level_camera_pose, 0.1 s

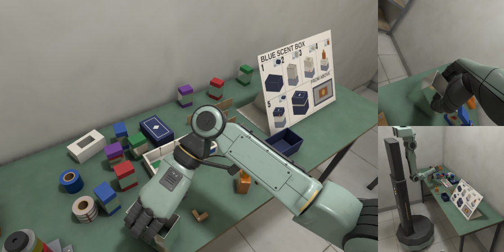R -66 540 239, -32 95 -1, -50 -18 -85, 59, tips 20 17 149, 27 94 150, 5 95 150, -16 95 146. Base. Camera 631, 1 70 72, 100 -2 0
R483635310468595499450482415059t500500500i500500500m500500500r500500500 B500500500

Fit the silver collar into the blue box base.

R483631310468595499450482415044t500509499i500494499m500497499r500498500
